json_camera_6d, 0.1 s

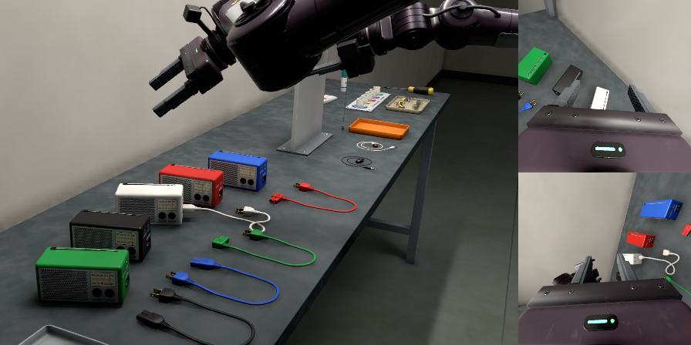R 89 -220 1154, -88 19 44, 38 84 39, 46. L -182 -140 1092, -80 56 20, -21 -58 79, 90. Camera 1319, 5 -94 -34
{"right": {"position": [0.089, -0.220, 1.154], "rotation": [0.294, -0.511, 0.808, 0.377, 0.838, 0.393], "gripper": 0.046}, "left": {"position": [-0.182, -0.140, 1.092], "rotation": [-0.555, -0.593, -0.583, -0.209, -0.579, 0.788], "gripper": 0.090}}

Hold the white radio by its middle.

{"right": {"position": [0.077, -0.224, 1.143], "rotation": [0.135, -0.747, 0.651, 0.390, 0.644, 0.658], "gripper": 0.046}, "left": {"position": [-0.195, -0.163, 1.114], "rotation": [-0.732, -0.549, -0.403, -0.164, -0.432, 0.887], "gripper": 0.090}}
